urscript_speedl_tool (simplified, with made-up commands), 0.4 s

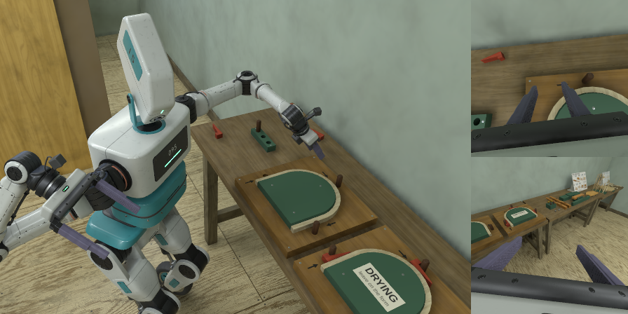R -248 754 666, 83 50 -26, -34 8 -94, 128. L 355 1016 1331, 49 83 27, 49 0 -87, 56. Base. Camera 1157, 2 62 78, 100 -3 0

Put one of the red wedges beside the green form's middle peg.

right: speedl(in_tool([0.000, 0.000, 0.000, 0.00, 0.00, 0.00]), a=5)
right: rq_move(0)
left: speedl(in_tool([-0.062, -0.206, -0.036, 0.39, -0.03, -0.60]), a=5)
left: rq_move(143)
set_base([0.000, 0.000, 0.000])
